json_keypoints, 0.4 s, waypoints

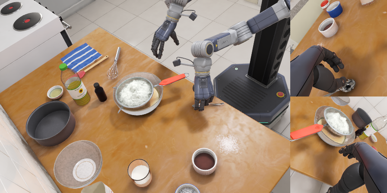R 579 -121 144, 0 0 -100, 100 0 0, 96, tips 15 -12 123, 21 106 124, 4 106 125, -13 107 122, -28 104 102. L 665 148 49, 10 -7 -99, -60 -80 0, 18, tips 15 -31 125, 24 -63 125, 6 -63 125, -10 -40 66, -22 -39 60. Camera 1116 610 928, -28 -58 -77, -77 61 -18
{"right": {"points": [579.4, -121.6, 263.9, 521.1, -121.5, 144.0, 637.1, -121.4, 143.7], "thumb": [14.9, -12.0, 123.1], "index": [21.1, 105.6, 124.2], "middle": [3.9, 106.3, 125.3], "ring": [-12.6, 106.7, 121.6], "little": [-28.2, 104.3, 102.2]}, "left": {"points": [653.4, 156.8, 168.1, 654.1, 133.0, 49.0, 676.7, 163.1, 49.0], "thumb": [15.1, -30.5, 124.5], "index": [23.6, -63.3, 125.3], "middle": [5.8, -63.1, 125.5], "ring": [-9.8, -39.8, 65.7], "little": [-21.6, -39.2, 59.6]}}

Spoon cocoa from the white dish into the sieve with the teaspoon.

{"right": {"points": [579.1, -121.6, 263.8, 521.0, -121.5, 143.9, 637.0, -121.5, 143.7]}, "left": {"points": [601.6, 167.9, 165.7, 601.8, 144.4, 46.5, 624.7, 174.2, 46.6], "thumb": [15.1, -30.2, 124.6], "index": [23.7, -63.2, 124.9], "middle": [5.8, -62.5, 125.0], "ring": [-9.9, -39.8, 66.0], "little": [-21.4, -39.2, 59.6]}}
